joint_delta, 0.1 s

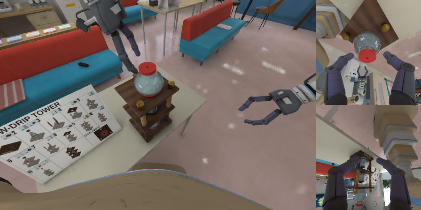R joints 119 69 -125 100 -61 38 -55, 354 -345 240, -2 57 -82, -100 -2 0, 40, tips 0 -29 146, 0 28 147. L joints 134 20 -103 88 -70 45 -6, 399 93 441, 3 -34 -94, 100 8 0, 74, tips 0 46 146, 0 -45 147. Torso joints 495. Base. Head 4 54. Camera 94 2 634, 58 4 -81, 7 -100 0

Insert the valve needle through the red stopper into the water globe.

R499500500500501499500500t500500500i500500500 L499606480572498475490501t500500500i500500500 B500500500 E500500
